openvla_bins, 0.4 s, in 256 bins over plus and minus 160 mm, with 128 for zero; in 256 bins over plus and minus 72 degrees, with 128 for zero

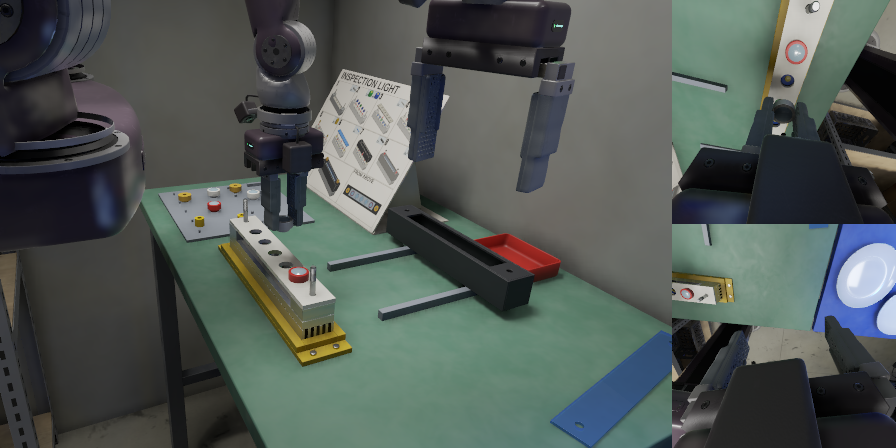R 115 -55 431, -5 92 39, 71 31 -63, 94. L -73 -9 717, -5 92 40, -84 18 -51, 26. Base. Camera 405, 5 -92 -39

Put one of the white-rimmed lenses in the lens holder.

128 128 128 128 128 128 255 131 154 131 127 134 131 0 128 128 128
